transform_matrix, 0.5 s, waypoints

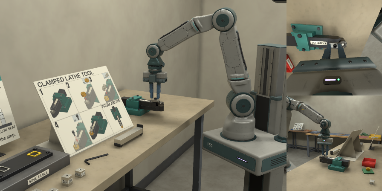R 315 -317 949, -1 0 -100, -62 79 1, 22. Base. Camera 1290 1109 1388, -52 -82 -25, -84 54 0
matrix: -0.788 -0.615 -0.007 0.315 -0.615 0.788 0.002 -0.317 0.005 0.006 -1.000 0.949; gripper: 0.022
base: 0.000 0.000 0.000

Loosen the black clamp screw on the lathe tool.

matrix: -0.950 0.313 -0.006 0.315 0.313 0.950 -0.002 -0.317 0.005 -0.004 -1.000 0.947
